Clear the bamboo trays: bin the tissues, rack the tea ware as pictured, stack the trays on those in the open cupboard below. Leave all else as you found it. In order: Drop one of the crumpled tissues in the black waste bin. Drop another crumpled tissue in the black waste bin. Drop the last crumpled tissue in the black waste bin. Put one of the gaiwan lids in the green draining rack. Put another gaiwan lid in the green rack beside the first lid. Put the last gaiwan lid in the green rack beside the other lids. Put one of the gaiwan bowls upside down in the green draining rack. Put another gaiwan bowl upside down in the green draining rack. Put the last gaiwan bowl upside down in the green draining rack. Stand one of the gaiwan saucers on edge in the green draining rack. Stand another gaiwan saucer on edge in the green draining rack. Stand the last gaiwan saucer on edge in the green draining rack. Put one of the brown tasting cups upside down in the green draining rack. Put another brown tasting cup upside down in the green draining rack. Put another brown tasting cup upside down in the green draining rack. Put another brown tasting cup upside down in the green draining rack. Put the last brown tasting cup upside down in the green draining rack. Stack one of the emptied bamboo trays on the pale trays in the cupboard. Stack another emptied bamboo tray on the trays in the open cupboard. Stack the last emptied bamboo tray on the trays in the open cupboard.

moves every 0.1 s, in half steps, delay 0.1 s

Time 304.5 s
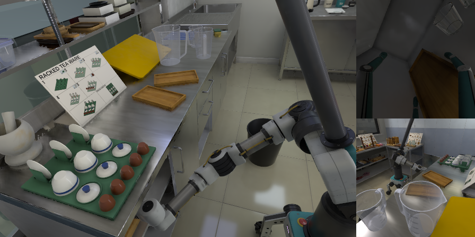C536 R391715387410532528531595490175t500403700i584549699m417548700e532683416

R570460475503492511500
R601462463502484507500e528548584
R629466450502476504500e539554596
R651464441501468501500e546552603
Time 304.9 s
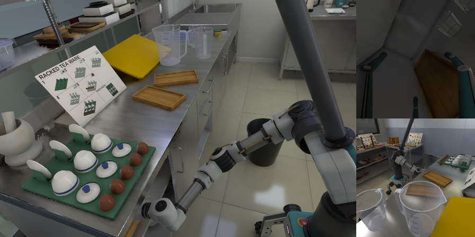C536 R403709382407527523526596493175t500403700i584549699m417548700e535689427

R662462435500462500500i500499500
R665458429501456499500
R663458425501452499500
R659454421500446500500
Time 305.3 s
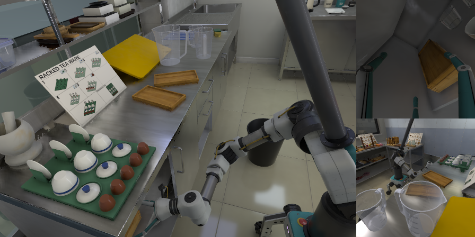C536 R430703370404527502527596499175t500403700i584548699m417548700e543698444

R656450418500442500500
R649440417500438500500
R640428417500436500500e502466573
R625404422500436500500
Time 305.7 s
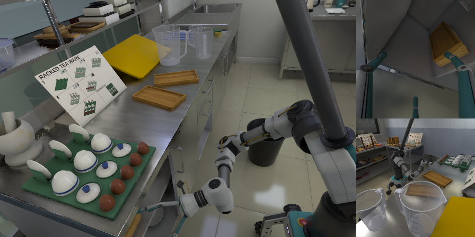C536 R455694355408527471526596508175t500403700i584548699m416548700e549700457

R607382430500436500500
R577354444500442500500
R550334459500448500500
R516320477500458500500
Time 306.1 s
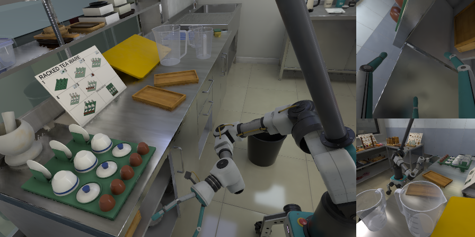C536 R473675343423527442521596516175t500403700i584548699m416548700e545688467

R493316493501468499500
R476316514501478499500
R466320534500486500500e485344549
R461332562500496500500e506364555
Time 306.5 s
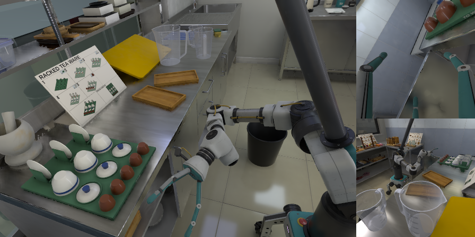C536 R472645342435527429518596520175t500403700i584548699m416548700e535661475

R459346588500506500500
R461366612500516500500
R468386631500522500500
R472416650500530500500
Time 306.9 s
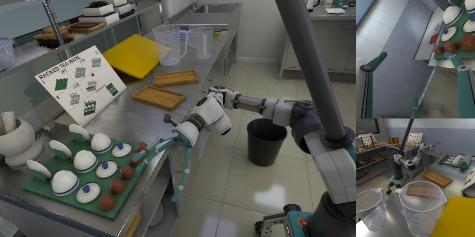C536 R465620357432527432519596519175t500403700i584548699m416548700e537640484

R480442662500536500500
R489464670500540500500
R494478673500544500500
R496488674501546499500
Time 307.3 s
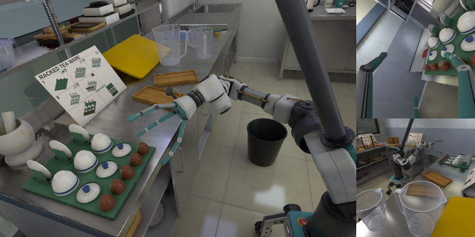C536 R461610385420527446522596514175t500403700i584548699m416548700e548632497

R497494673501546499500
R497498673503546500500
R500504673500546500500
R501512671500548500500
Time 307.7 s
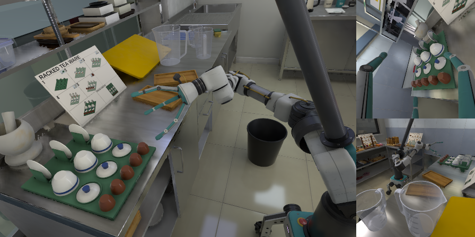C536 R459610416409527469526596509175t500403700i584548699m416548700e562632508

R504520671500548500500
R506524670503548500500
R504528671501548499500
R504530671500548500500e570514527
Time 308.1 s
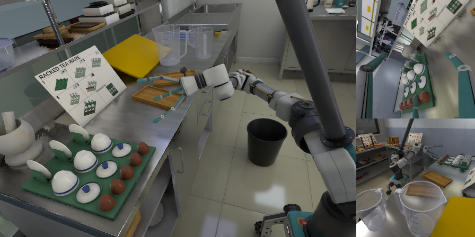C536 R459613447404527494527596501175t500403700i584548699m416548700e575635515

R504532671500550500500e566512523
R504532668500550500500
R504532668500548500500
R503532667500548500500
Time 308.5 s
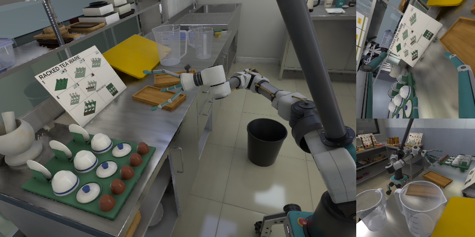C536 R460619478406527521526596493175t500403700i584548699m416548700e586637519

R501532666500546500500
R502526647503542500500
R503522626503536500500
R503516590503528500500
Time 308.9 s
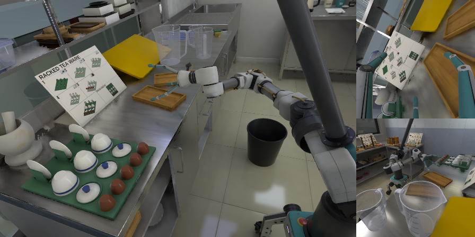C536 R460625506414527544524596487175t500403700i584548699m416548700e592639521

R502510559500520500500
R502502530
R500498511
R501496501
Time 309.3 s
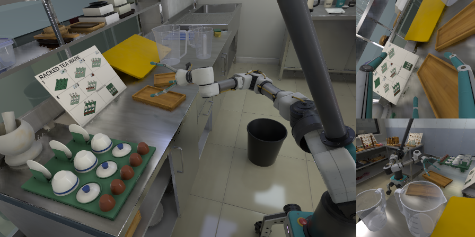C536 R461627517420528553523596484175t500403700i584548699m416548700e593640521

hold
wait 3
R500496494
hold
hold
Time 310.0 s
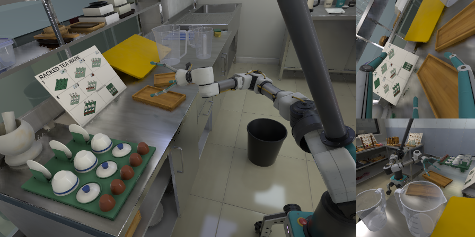C536 R461627518420528553523596484175t500403700i584548699m416548700e593640521

hold
hold
R494514500e504500501
R487534502
R479554505503498500500
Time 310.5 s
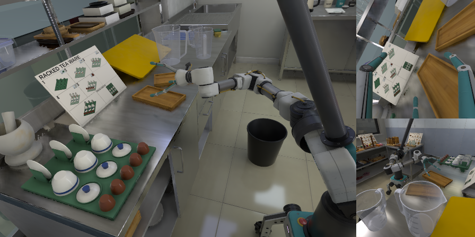C536 R460627517420528553523596484175t500403700i584548699m416548700e592640521

R478562506
R482556508
R488544507
R494524503
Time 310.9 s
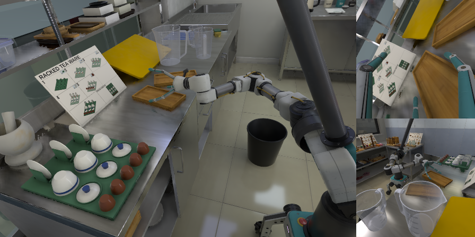C536 R457637519420527553523596486175t500403700i584548699m416548700e593642521

R497510500t500503500i497499500m502499500
Rt500509500i492496500m507496500
Rt500512500i489494500m510494500
R501498499t500511500i491495500m509495500
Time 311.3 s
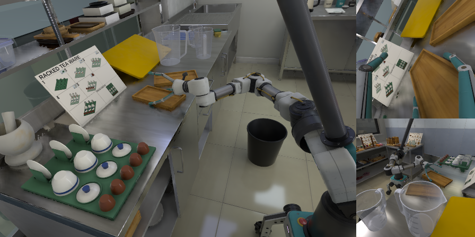C536 R456641519419527553523596486172t500407700i580546700m419546700e593643521

R501500499t500499500i497499501m502499501
Rt500503502i489495504m510495504
R503498497t500511504i479489506m521489506
Rt500518504i473485506m527486506
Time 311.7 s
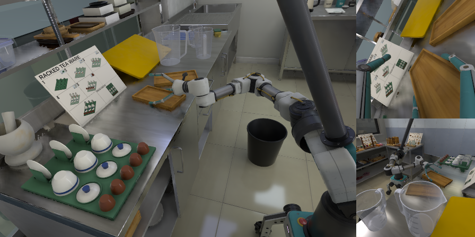C536 R456641519419527553523596486162t500414700i576543700m422543700e593644521

Ri473487505m527488505
R503494497
Rt500502500
hold
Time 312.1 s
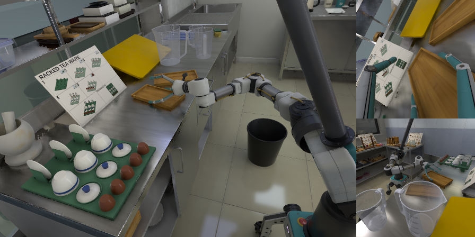C536 R456642519419527553523596486144t500432704i575535701m424537701e593644521

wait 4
R503472497
R503446497t500495499i479496503m521495504
R501414496499500501500t500499500i475493504m525493505
R502398489499498499500i474493504m526492504
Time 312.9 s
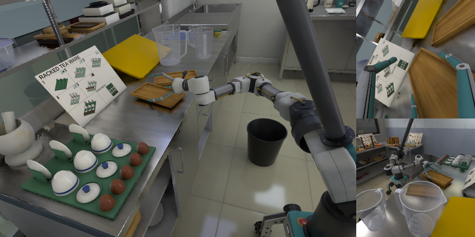C536 R456637519419527553523596486146t500430704i575536701m423537701e593643521

R505394469499492499500i473492504
R511402439500482500500t500501500m527492504
R516428400500470500500t500501500e503478503
R520456373500460500500e514484505
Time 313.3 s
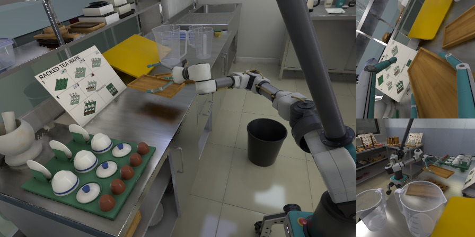C536 R456621514417528548524596486144t500432704i575535701m424536702e589639520

R521476352500454500500e517490505
R520484346500452500500e511496502
R522486342500452500500e509496503
R520488344500452500500
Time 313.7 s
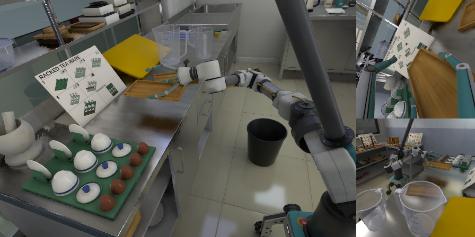C536 R459617489407528525527596493144t500432704i575535701m424536701e590636521

R520488344500452500500
R519486345500452500500
R519486345500452500500
R519486345500452500500
